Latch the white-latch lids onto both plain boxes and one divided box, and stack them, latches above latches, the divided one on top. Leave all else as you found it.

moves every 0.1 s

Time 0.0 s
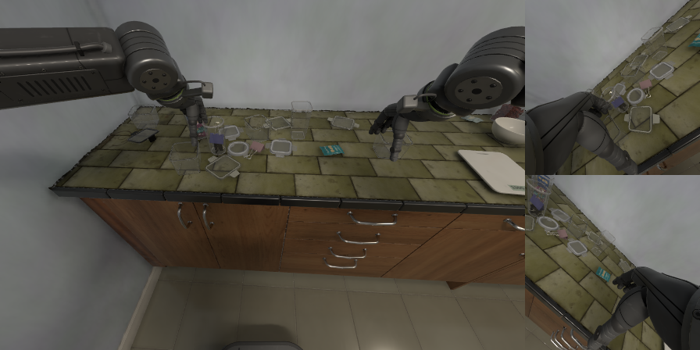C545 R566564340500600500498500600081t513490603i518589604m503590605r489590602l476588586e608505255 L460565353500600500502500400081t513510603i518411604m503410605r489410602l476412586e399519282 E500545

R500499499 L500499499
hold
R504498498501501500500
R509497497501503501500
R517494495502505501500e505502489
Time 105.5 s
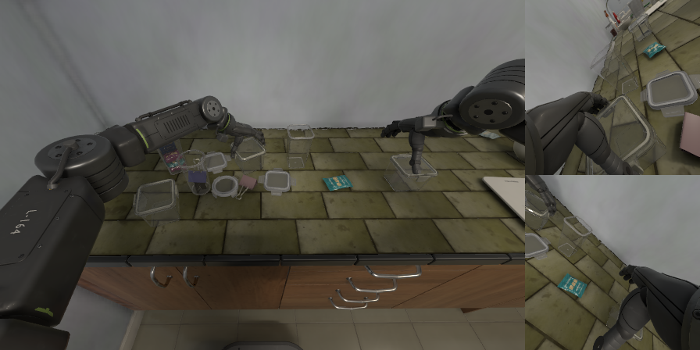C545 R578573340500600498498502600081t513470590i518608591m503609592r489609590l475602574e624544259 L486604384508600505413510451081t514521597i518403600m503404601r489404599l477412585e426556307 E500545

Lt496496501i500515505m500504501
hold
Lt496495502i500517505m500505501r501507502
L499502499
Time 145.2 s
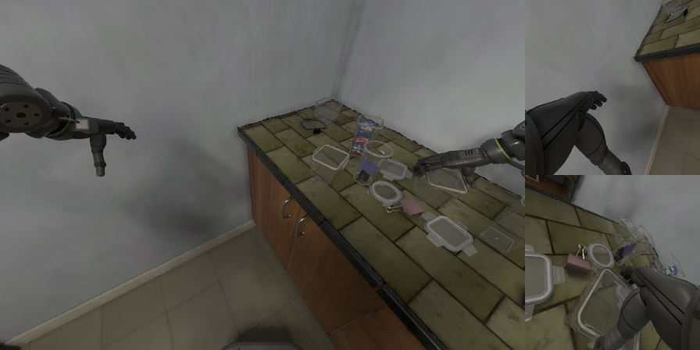C545 R630604348509600502411507545081t512472592i518607593m503607594r490607591l475603572e617542274 L415573337500600500502500400081t512528593i518394593m503393594r489393591l475399575e374542252 E500545

Rt487516509m500489506
Rt489524510m499487505
Rt489524506m499484504
Rt489527504m499483504
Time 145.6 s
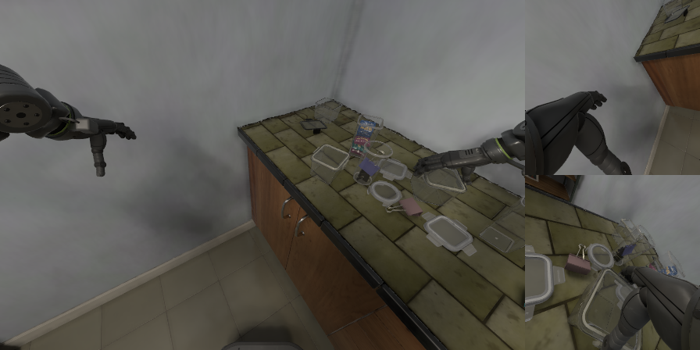C545 R630604348509600502411508545081t499481597i518607593m503603597r490607591l475603572e617542275 L415573337500600500502500400081t512528593i518394593m503393594r489393591l475399575e374542252 E500545

Rt493522505m499483504
R500501499t501518507
R500502499500500501500t507515508
Rt509514508
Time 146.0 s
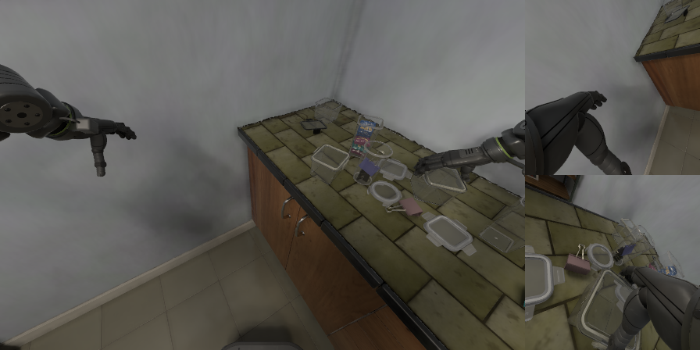C545 R630603348510599502411508545081t493485596i518607593m502602598r490607591l475603572e617542275 L416573337500600500502500400081t512528593i518394593m503393594r489393591l475399575e374542252 E500545

Rm498484504
hold
hold
Rt504511505m499488503
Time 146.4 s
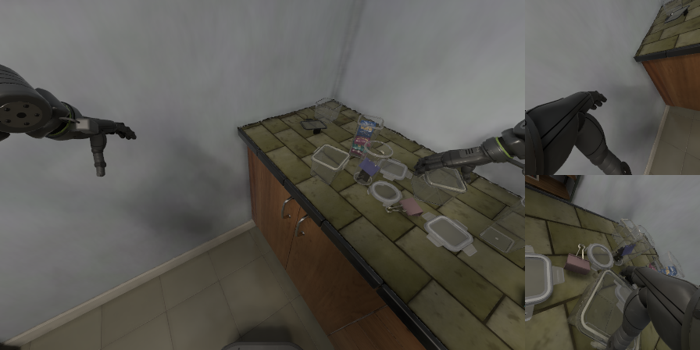C545 R630603348510599502411508545081t495484596i518607593m501602598r489607591l475603572e617542275 L416573337500600500502500400081t512528593i518394593m503393594r489393591l475399575e374542252 E500545

Rt501504502m500496501
R500501499t500499500m501500500
R500500499t500499499i500502499m501501499r500502499l500501498e501506499
Rt500498499i500503498m500502499r500503498l499502497e501506498
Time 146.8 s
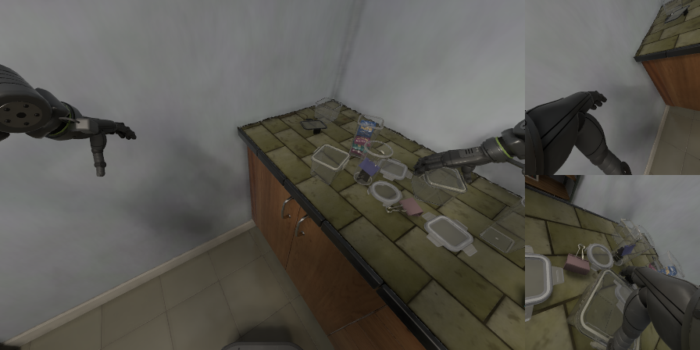C545 R630603348510600502411508545081t494481595i518608592m502604597r489608590l475603572e617542274 L416573337500600500502500400081t512528593i518394593m503393594r489393591l475399575e374542252 E500545

R500499498t500499499i500503497m500502498r500503497
R498499500500500503500t503496498m500506495l500501499
R496500502500499505500t510492496m501507492l500501499
R494502504500498506500t513491496m502505495e494512511
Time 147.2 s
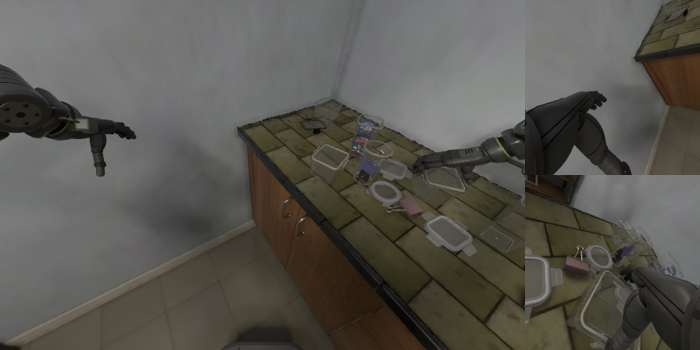C545 R629603349506600502411505545081t500476592i518610590m502610591r489611588l474605569e617544275 L415572337500600500502500400081t512528593i518394593m503393594r489393591l475399575e373542252 E500545

R495502504500498506500t512492496e494514511
R496502502t509495497
Rt506497498
Rt507498499
